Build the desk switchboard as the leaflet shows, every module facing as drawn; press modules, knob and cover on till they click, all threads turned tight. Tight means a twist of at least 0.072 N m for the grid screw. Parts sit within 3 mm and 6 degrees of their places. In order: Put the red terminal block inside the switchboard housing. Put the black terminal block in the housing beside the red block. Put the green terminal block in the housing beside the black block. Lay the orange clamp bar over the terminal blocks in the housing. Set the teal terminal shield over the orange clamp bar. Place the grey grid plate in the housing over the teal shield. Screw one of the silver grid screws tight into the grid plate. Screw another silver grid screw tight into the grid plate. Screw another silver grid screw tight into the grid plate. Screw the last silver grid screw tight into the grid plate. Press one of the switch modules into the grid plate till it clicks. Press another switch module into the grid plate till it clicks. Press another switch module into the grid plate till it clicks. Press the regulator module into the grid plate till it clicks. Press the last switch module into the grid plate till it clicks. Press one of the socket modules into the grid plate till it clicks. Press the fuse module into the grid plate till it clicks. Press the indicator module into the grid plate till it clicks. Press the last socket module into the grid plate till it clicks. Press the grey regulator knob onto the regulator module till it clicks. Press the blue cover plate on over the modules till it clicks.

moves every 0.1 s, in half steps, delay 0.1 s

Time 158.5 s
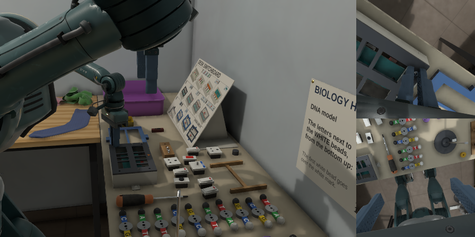C520 R488548420500600500523500403110e493504346 L452629519500600500451500587008e387549546

L500498500499608498500
L500498500499568498500e502490501
hold
hold
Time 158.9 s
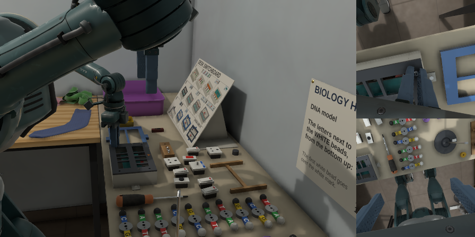C520 R488548420500600500523500403110e493504346 L452629519500600500522500597008e387548546

L500498500500500500500
L500498500500500500510
L500498500500500500507
hold
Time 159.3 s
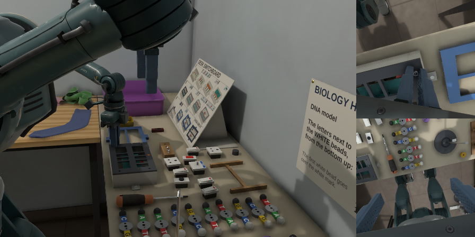C520 R488548420500600500523500403110e493504346 L452629519500600500524500597014e387548546

hold
L500502500500492500500
L500502500500454500500
L500500500501412502500
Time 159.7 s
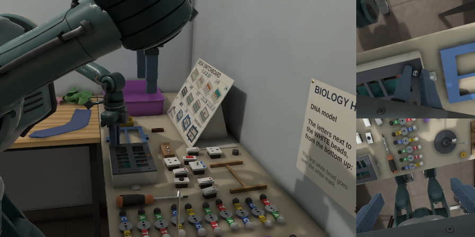C520 R488548420500600500523500403110e493504346 L452629519500600500522500598015e387548546

L500500500501394502500
L500500500500392500500
L500500500500392500500
L500500500500390500500
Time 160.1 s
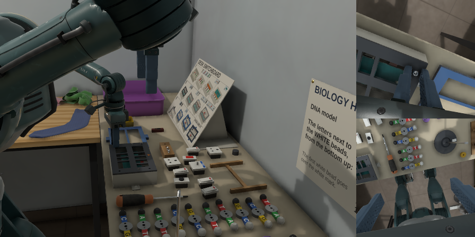C520 R488548420500600500523500403110e493504346 L452629519500600500450500587015e387548546

L500500500500390500500
L500500500500392500500
L500500500499392502500
L499500498499392502500
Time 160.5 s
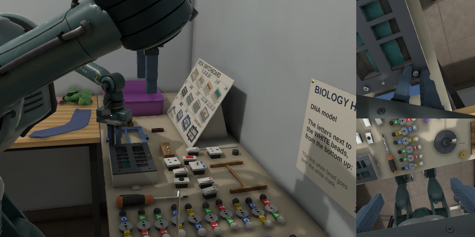C520 R488548420500600500523500403110e493504346 L452629519500600501402500522015e387548546

L500500500500390500500
L500500500500390500500
L500500500501392502500
L500500500501392502500
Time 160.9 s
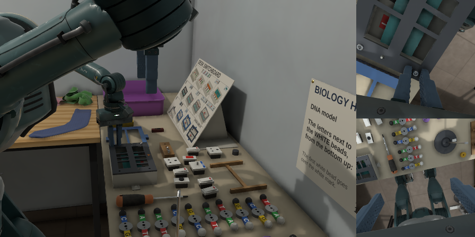C520 R488548420500600500523500403110e493504346 L452629519500600500418500442015e387549546

L500500500500392500500
L500500500500390500500
L500500500501390502500
L500500500501392502500
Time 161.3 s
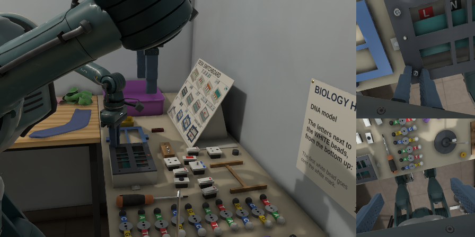C520 R488548420500600500523500403110e493504346 L452629519499600500487500401015e387549546

L500500500500392500500
L500500500500392500500
L500500500501390502500
L500500500501390502500
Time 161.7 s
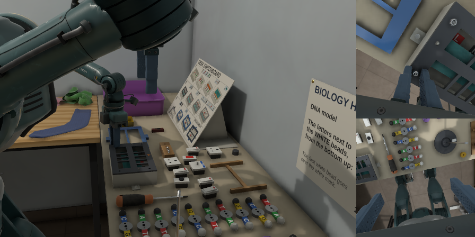C520 R488548420500600500523500403110e493504346 L452629519499600500565500424015e387549546

L500500500500392500500
L500500500500392500500
L500500500501390502500
L500500500501398502500
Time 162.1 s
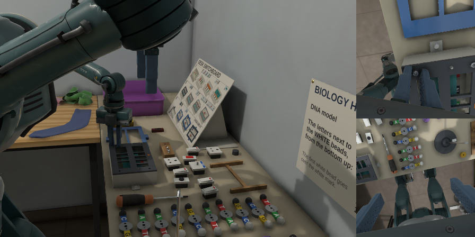C520 R488548420500600500523500403110e493504346 L452629519500600500600500496015e386549546

L500500500500438500500
hold
L500500500500498500500
hold
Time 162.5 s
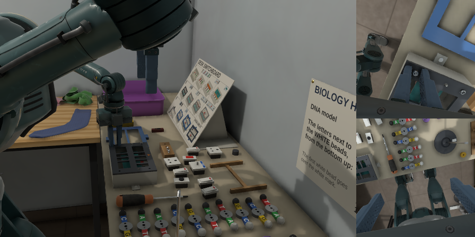C520 R488548420500600500523500403110e493504346 L452629519500600500590500544015e386549546

L500500500500500500485
hold
hold
hold
L500500500500508500500
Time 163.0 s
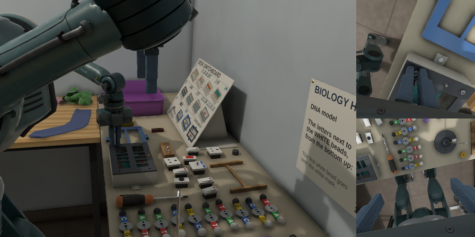C520 R488548420500600500523500403110e493504346 L452629519500600500590500544008e386549546

L500500500500546500500
L500500500500586500500
L500500500499604498500
L500500500499608498500
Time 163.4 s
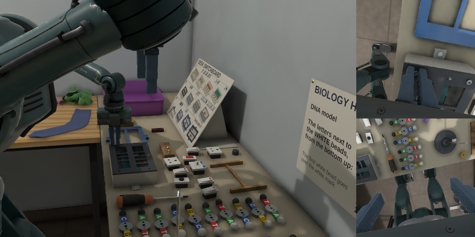C520 R488548420500600500523500403110e493504346 L452629519499600500599501511007e387549546

L500500500499610498500
L500500500501610498500
L500500500501608498500
L500500500500608500500
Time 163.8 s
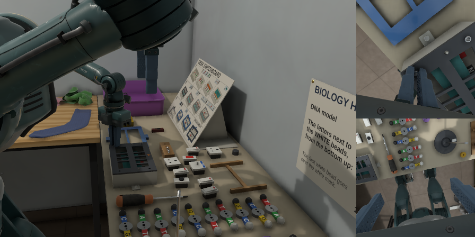C520 R488548420500600500523500403110e493504346 L452629519500600500575500434007e386549546

L500500500500610500500
L500500500499610498500
L500500500499608498500
L500500500499608498500
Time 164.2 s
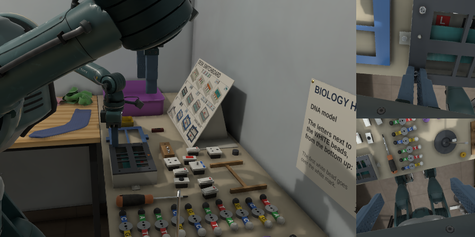C520 R488548420500600500523500403110e493504346 L452629519499600500502500400007e387549546

L500500500499610498500
L500500500499610498500
L500500500499610498500
L500500500499610498500
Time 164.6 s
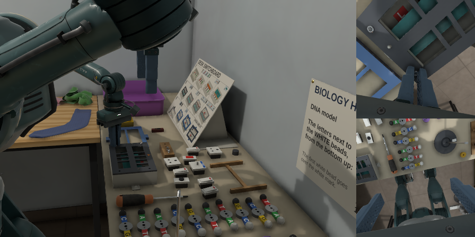C520 R488548420500600500523500403110e493504346 L452629519500600500428500431007e386549546

L500500500502610499500e507494502
L500500500502610499500
L500500500499610498500
L500500500499608498500
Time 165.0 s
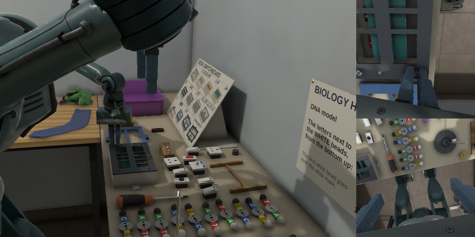C520 R488548420500600500523500403110e493504346 L452629519500600500400500508008e387548546

L500500500500608500500
L500500500500610500500
L500500500499610498500
L500500500499610498500
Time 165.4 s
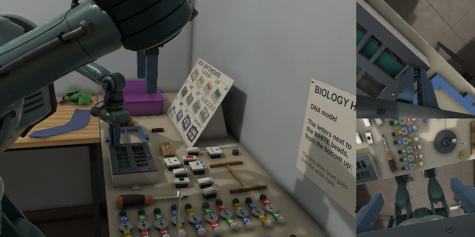C520 R488548420500600500523500403110e493504346 L452629519499600499438500578008e387548546

L500500500501610498500
L500500500501602498500
L500500500500564500500
hold
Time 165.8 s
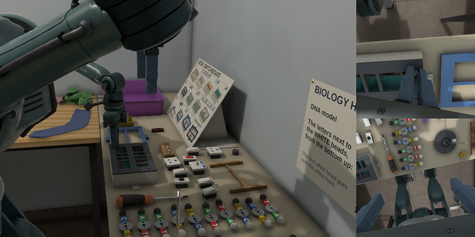C520 R488548420500600500523500403110e493504346 L452629519500600500514500599008e387548546

L500500500500504500500
hold
L500500500500500500513
hold
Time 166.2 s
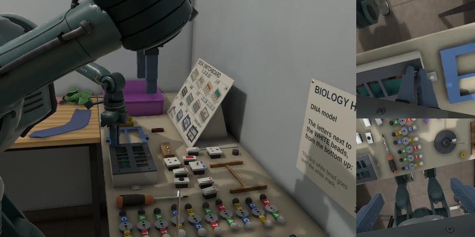C520 R488548420500600500523500403110e493504346 L452629519500600499524501597008e387548546

hold
hold
L500496500
L502474499
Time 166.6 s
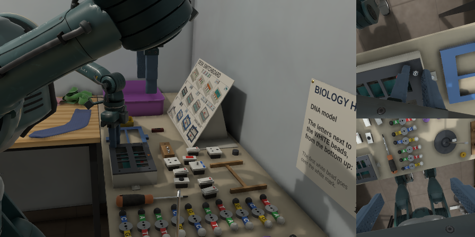C520 R488548420500600500523500403110e493504346 L452629519500600499523501597021e387548546

L509452502500494500500
L529452508500462500500
L551464512501428502500
L569482515501406502500
